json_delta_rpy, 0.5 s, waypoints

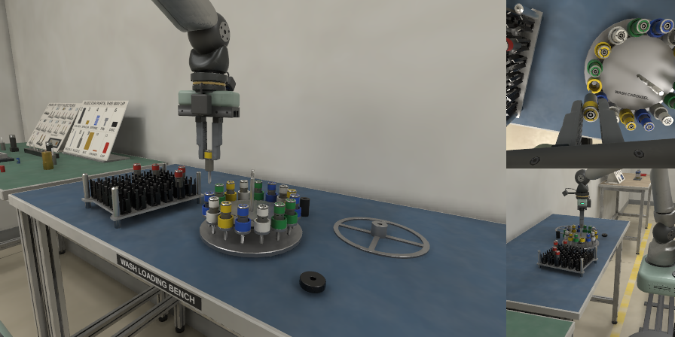R 459 67 160, 0 0 -100, 31 -95 0, 18. Camera 63 -293 243, 82 53 -21, 55 -84 3

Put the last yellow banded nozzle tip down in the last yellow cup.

{"arm": {"position": {"x": -2.7, "y": -7.4, "z": -23.7}, "rotation": {"roll": -0.1, "pitch": 0.4, "yaw": -0.3}, "grip": 0.00}}
